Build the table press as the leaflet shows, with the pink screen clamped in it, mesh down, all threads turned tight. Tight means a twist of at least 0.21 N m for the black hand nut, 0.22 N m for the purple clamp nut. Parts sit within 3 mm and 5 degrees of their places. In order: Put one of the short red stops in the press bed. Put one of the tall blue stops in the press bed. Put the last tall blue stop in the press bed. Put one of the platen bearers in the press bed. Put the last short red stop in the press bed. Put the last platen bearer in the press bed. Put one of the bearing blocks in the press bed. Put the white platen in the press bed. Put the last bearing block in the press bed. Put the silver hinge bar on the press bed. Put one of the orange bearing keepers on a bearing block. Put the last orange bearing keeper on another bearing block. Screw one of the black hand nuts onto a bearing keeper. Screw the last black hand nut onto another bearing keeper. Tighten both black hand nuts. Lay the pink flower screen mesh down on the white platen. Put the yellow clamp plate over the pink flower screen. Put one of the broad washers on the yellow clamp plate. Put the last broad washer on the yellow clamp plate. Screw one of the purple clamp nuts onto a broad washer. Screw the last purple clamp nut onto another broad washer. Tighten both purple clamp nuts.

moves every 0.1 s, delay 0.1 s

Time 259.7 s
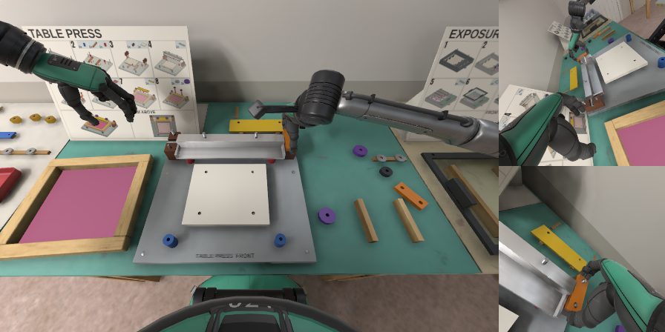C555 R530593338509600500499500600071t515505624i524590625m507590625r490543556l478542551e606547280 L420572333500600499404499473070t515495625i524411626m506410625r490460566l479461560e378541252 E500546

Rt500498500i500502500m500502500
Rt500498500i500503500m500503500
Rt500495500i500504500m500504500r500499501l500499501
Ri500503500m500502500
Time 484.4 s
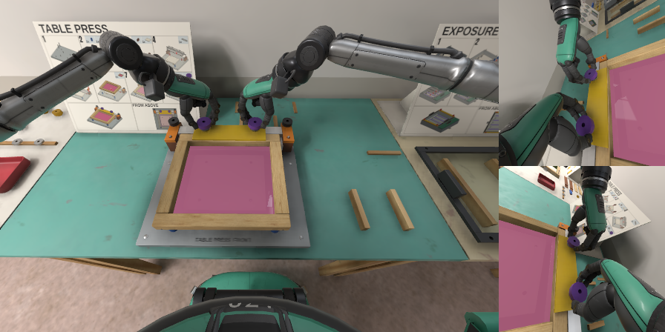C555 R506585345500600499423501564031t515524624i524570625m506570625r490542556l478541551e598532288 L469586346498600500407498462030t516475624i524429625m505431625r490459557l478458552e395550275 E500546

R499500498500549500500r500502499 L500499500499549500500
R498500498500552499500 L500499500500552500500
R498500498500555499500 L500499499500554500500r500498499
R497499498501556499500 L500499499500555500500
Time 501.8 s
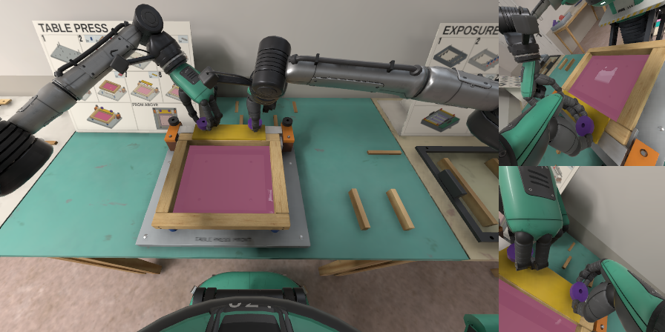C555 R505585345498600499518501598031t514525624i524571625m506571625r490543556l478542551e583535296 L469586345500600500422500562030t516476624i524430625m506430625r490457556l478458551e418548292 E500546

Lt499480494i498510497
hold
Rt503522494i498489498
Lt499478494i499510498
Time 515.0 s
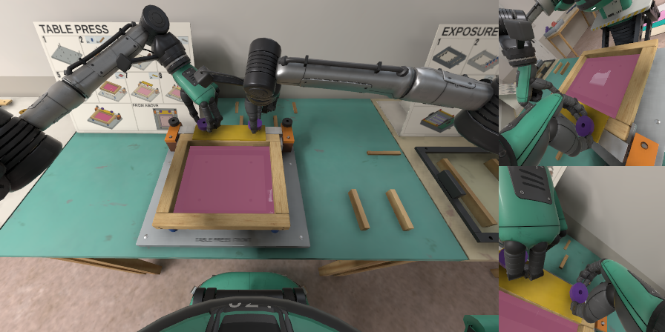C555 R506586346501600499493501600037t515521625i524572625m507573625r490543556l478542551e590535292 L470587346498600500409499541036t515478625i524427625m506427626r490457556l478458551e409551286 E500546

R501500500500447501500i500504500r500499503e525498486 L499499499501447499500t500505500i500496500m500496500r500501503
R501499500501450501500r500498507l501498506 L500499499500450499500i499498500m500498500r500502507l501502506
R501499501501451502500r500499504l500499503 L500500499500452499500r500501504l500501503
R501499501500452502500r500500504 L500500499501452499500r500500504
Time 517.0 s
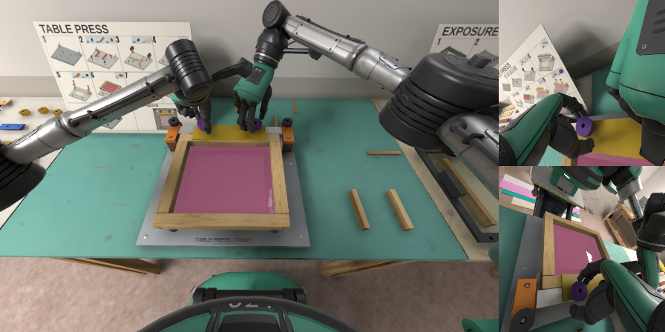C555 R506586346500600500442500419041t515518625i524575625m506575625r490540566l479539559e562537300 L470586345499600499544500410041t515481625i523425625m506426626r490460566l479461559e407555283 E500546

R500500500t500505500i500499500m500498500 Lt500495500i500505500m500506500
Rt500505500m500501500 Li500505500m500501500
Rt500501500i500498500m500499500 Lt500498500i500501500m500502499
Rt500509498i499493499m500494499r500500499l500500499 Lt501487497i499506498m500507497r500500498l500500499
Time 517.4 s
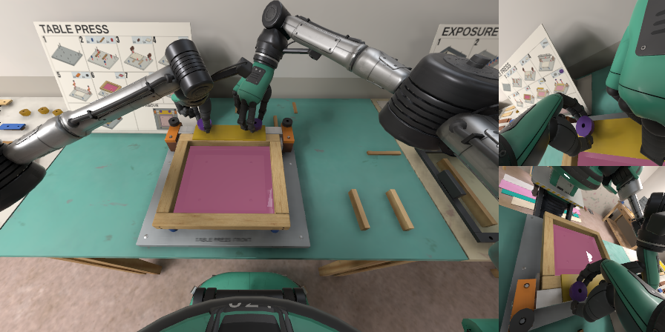C555 R506586346500600500442500419034t515524625i524573626m506573626r490540566l479539559e562537300 L470586346499600499544500410034t515478625i524429626m506429626r490460566l479461559e407555283 E500546

Rt501518495i499488498m499489497r500500497l500500497 Lt502477493i499510497m499512495r500500497l500500497
R500500500500508500500t502522493i498487497m499488496 L500500499500508500500t502476493i499512497m499512496
R501500500500529500500t502520494r500500497 L500500500500529500500t502476493i499513497m499513496r500500497
R501500500500547500500t502520494i498487497r500500497l501501498e557505489 L500500500500547500500m500513496r500500497l501499498
R501500499500554500500t502521494i498486497m500489497l501501498 L500500500500554500500t502475492i499513497l501499498
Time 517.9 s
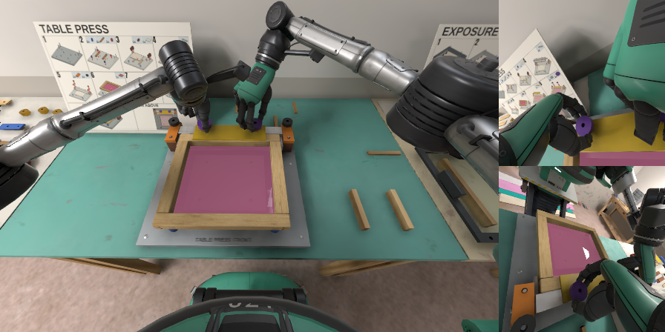C555 R506586346501600500422500437030t515526624i524572626m505570625r490540563l479539556e574539298 L470587346499600499519499402030t516476624i524430625m505431625r490460562l479460556e400554278 E500546

R500500499500555501500t502523493i498485497r500500497l501501498 L500500500500555500500t502476493r500500497l501499498
R500500499500555501500r500500497l500500498e547493480 L500500500500554500500t502478493i498512497m500511496l500500498
R500500499500553501500t502521494i498488497m500491497l500500498 L500500500500552500500t501479494m500510497r500499497l500500498
R500500500500549501500t502519494m501492497r500501497l500500498 L499500501499549499500t501480495i499511498l500500498
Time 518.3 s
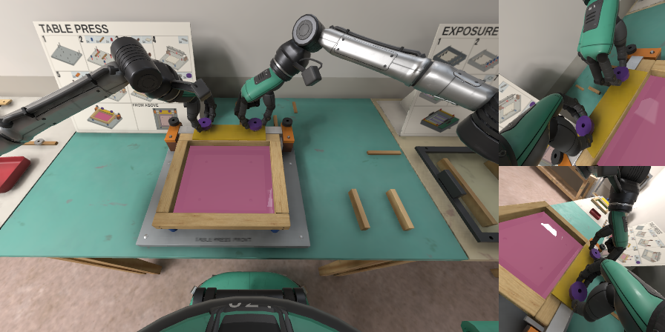C555 R506586346501600499401501511030t515526624i524571626m506570625r490540559l479540553e593536291 L469587346497600500444498417030t515476624i523430625m506431625r490460559l479460554e392551272 E500546

R499500500500545501500t501517495i499490497m501493498l500501498 L499500501499546499500t501481495r500499498l500499498
R499500500500544500500t501516496m500494498 L500500501500544499500i499510498
R499500500500544500500t502517496i499491498r499501499e498503501 L500500501500544500500t501482495m500509497r499499499
R499500500500546500500t503519495i498491498m500493498e491512505 L500500501500546500500t501483496i499509498m500508498
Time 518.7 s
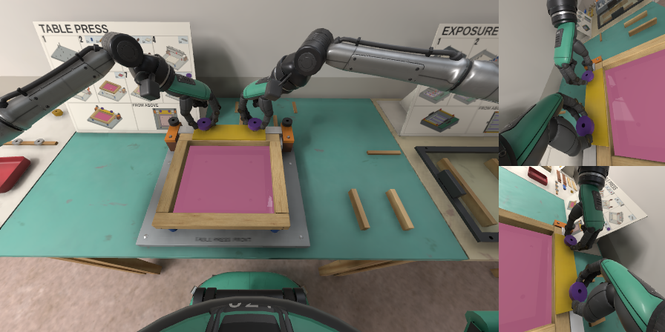C555 R506586346500600499428501569030t514524624i525570625m506569625r490541557l479541551e597532288 L469586346499600500405499469030t516476624i524430625m506431625r490459557l478459551e397552277 E500546

R499500500499550500500t504520495r499501499 L500500501500550501500t501484496r499499499
R499500500500554499500r500502499 L500500501500553501500t500484496i499508498m500507498r500499499
R498500501500556499500 L500501501499555501500t500485496
R498500501500550499500t504519495e460500518 L499500500499549501500
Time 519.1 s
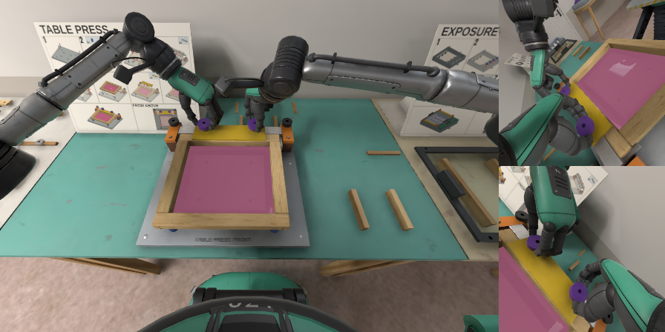C555 R506586346499600499492501600030t514524624i524570625m506569625r490543556l478541551e587535294 L470587346499600500408499540031t516476624i524430625m506431625r490458556l478459551e413550289 E500546

R498499501500530499500 L500500500500529501500t499485496
L500500501500510501500t500483496i499509498
Lt500481495m500508497
Rt506519495 L499500500i499510498
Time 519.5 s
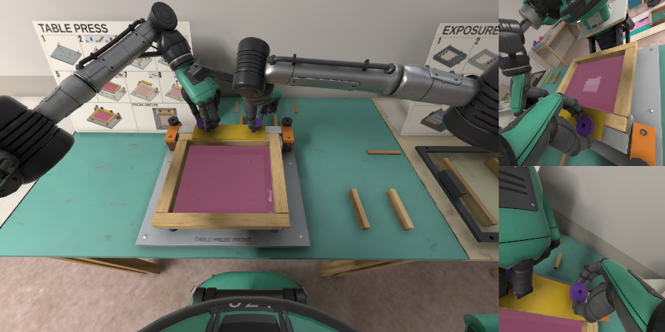C555 R506586346499600499528501596030t513524624i524569625m506570625r490543556l478541551e581535296 L470586346500600500429500570031t516476624i524430625m506431625r490457556l478459551e420548293 E500546

hold
hold
hold
hold
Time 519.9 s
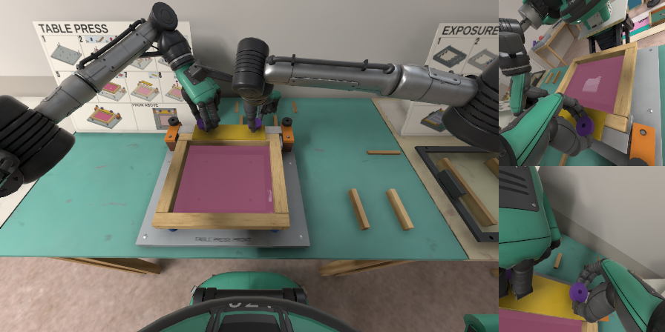C555 R505586346499600499528501596030t513524624i524569625m506569625r490543556l478541551e581535296 L470586346499600500428500570031t516476624i524430625m506431625r490457556l478459551e419548293 E500546

Rt507519495 L499500501
L498500501
hold
Lt499482496
hold
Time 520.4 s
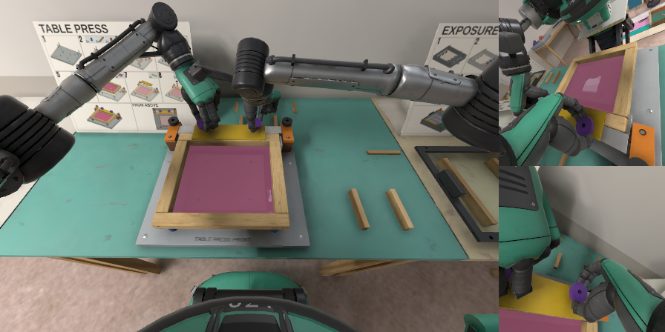C555 R505586346499600499528501596030t515524624i524570625m506569625r490543556l478541551e581535296 L469586346499600500428500570030t516476624i524430625m506431625r490457556l478459551e419548293 E500546

Rt505517496i499492498m500494498 L499500501t499484496i499509498m500507498
R499500501500499500500t502508498i499497499m500497499 L499500501500499500500t500493498i499504499m500503499
R499500501500497500500t500499500i500501500m500501500 L499500501500497500500t501500500i500499500m500501500
R499500500499490500500t500499500 L499500500501490500500t501501500m500499500
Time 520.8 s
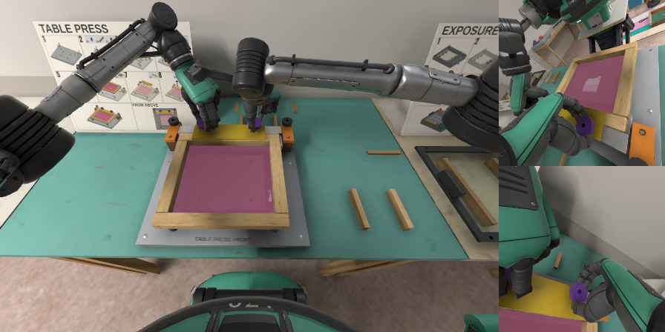C555 R506586346499600500527500596031t514523624i524570625m506569625r490543556l478541551e581535296 L469586346499600500428500569032t515476624i524429626m506430625r490457556l478459551e419548293 E500546

R499500500499480500500t500499500i500502500m500502500 L499500500501480500500t501502500i500499500m500499500e480503490
R500500500499465500500t500499500i500502500m500502500 L499500500500465500500t501502500i500498500m500498500
R500500499500451500500t500497500i500504500m500504500 L499500499500451500500t500504500i500497500m500497500
R502500499500446500500t500494500i500505500m500505500r500498504l500500503e532500483 L499500499501446500500t500505500i499495500m500495500r500500503l500501502
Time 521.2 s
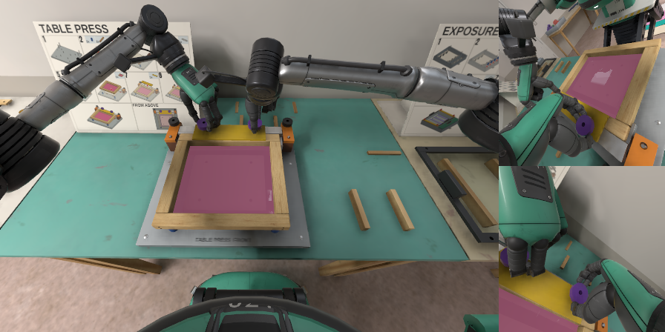C555 R505586346500600499489501599036t514521624i524572625m506572625r490543556l478541551e591535292 L469587346498600500407498538037t516479624i524426626m506427626r490457556l478459551e408551285 E500546

R502500500500448501500t501495500r500499503l500499503e523495487 L499499499501447499500m500495499r500501504l500502505
R502499501500450501500t501498500r500498507l501498506 L500499499501450498500t500502500i500498500m500497499r500502507l500501504
R501499501500452501500r500499504l501498504 L501500498501451499500i500501500m501500500r500501504e474494477
R501499501500452501500t500501500r500500504l500500503 L501500498501452499500m500501500r500500504l500500502
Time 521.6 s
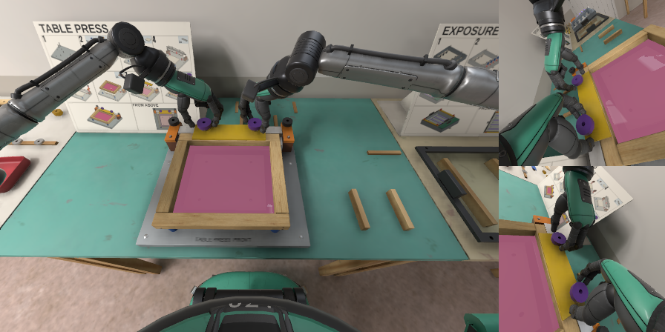C555 R506586345501600499424502566046t515516624i524577625m506577625r490541561l479540556e597535288 L469587346498600500407498464046t516483624i523422626m506422625r490459561l478460555e395551274 E500546

R500500501500451501500r500500502l500500502 L501499498501452499500m500501500r500500502e490499489
R500500501499450501500r500500502 L501500499500450499500r500500502
R499499501499447501500 L501500500500447500500r500500502l501500502
R499500501500443501500r500500502l500500501e454505519 L501500500501444500500r500500502
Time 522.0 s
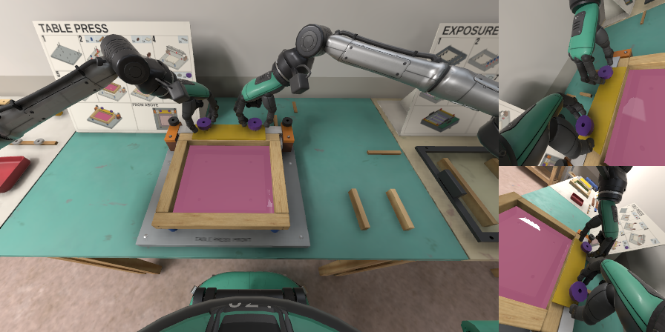C555 R506586346501600499400501501045t515517624i524577625m506577625r490541564l479539558e588540293 L469587346498600499453498412045t515483624i523423626m506423625r490459564l478460557e393552272 E500546

R500500500500441500500r500499501 L501499500501442500500
R500500500500441500500r500499501e434489519 L501499500501441500500r500501501l500500501
R499499499499453500500 L501498500500453501500l500501501
R500498500499476499500 L501499499500475501500
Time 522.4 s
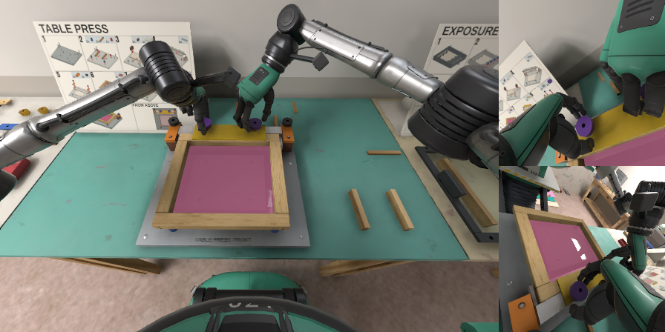C555 R506586346499600500432499427045t515517624i524577625m506577625r490540566l478539559e565538299 L469586346500600500532500405045t515483624i523423626m506423625r490460566l478460559e405556282 E500546

hold
R501499499
hold
hold
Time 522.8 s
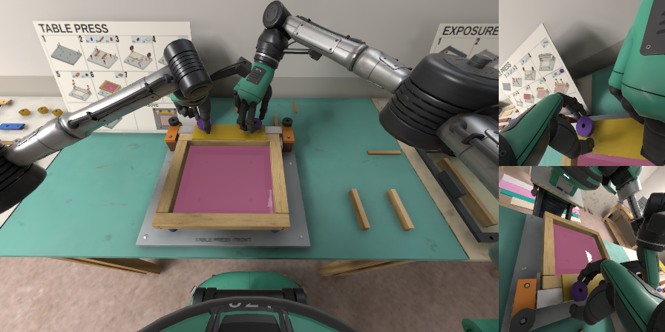C555 R506586346500600499441499419045t515517624i524577625m506577625r490540566l478539559e562537300 L469586345499600500544500410045t515483624i523423626m506423625r490460566l478461560e407556283 E500546

hold
hold
L501499499
hold
hold
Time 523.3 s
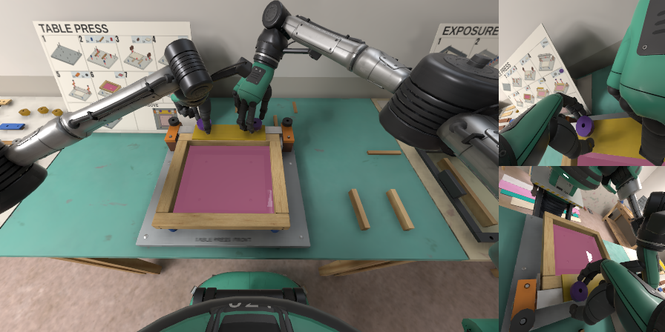C555 R506586346500600499441500419045t515517624i524577625m506577625r490540566l478539559e562537300 L470586345499600499544500410045t515483624i523423626m506423625r490460566l478461560e407556283 E500546

hold
Rt500505500i500495500m500495500 Lt500495500i500506500m500505500
Lm500510500
Rt500505500i500495500m500495500 Li500506500m500505500
Rt500504500i500501500m501500500 Lt499496500i500501500
Rt500504500i500501500m500501500 Lt499496500m500499500
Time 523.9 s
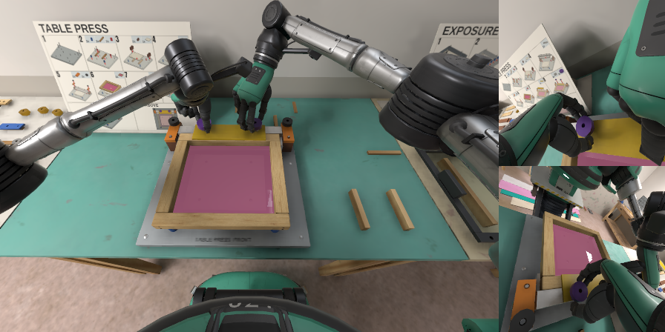C555 R506586346500600499441499419036t515522625i524573625m506573626r490540566l478539559e562537300 L470586345499600500544500410035t516478624i524428626m506429625r490460566l478461560e407556283 E500546

Rt500501500i500499500m500499500 Lt500496500
Rt500508498i499494499m500494498r500500499 Lt501490497i499509498m500506498r500500498l501500499
Rt501520494i498487498m500488496r500500497l501500498 Lt502478493i499516496m500513495r500500497l501500497
Rt502527491i498484497m499485495 L500500500t503472490i498519495m500516494
Rt502526491i498485496m499485495r500500497l501501497 Lr500500497l501500497
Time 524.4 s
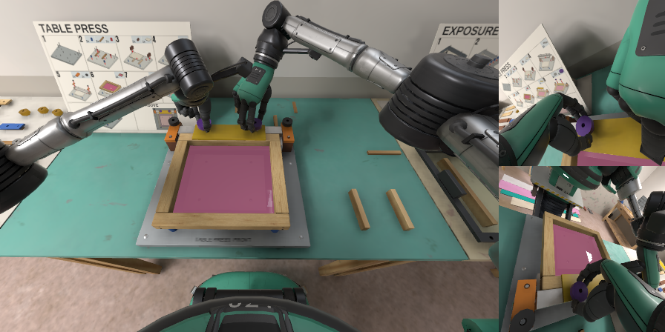C555 R506586346500600499441499419031t516526624i524572625m506572625r490540564l479539558e562537300 L470586345499600499544500410030t515475624i524430625m506430625r490460564l479461557e407556283 E500546

R500499500501512500500t503528490i498484496m499484495r500500497 L500499500500512500500r500500497l501499497
R500500500501533500500l501500498 L500500500499533500500t502474492i498516496m499514496r500500497
R500499500500549500500t502527490i498486496m500486495r500500497l500500498e557504488 L499500500499549500500t502475492i498515496m499513496r500500497l500500498
R500499500500555501500t501525491i498487497m500487496l500500498 L499500500500555500500t502477493i498514497m499512497r500500497l500500498
